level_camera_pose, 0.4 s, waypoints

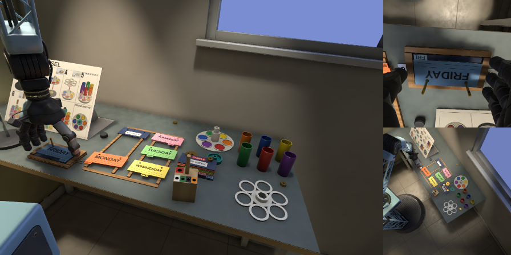R -435 418 559, 0 100 3, -97 -1 24, 137, tips 0 -81 176, 30 78 178, 0 79 178, -30 79 178. Camera 1268, 4 48 88, 100 -9 0
R391605390500600503403499524137t500500500i500500500m500500500r500500500

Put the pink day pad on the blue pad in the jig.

R396590392500600502403499524136i500499500
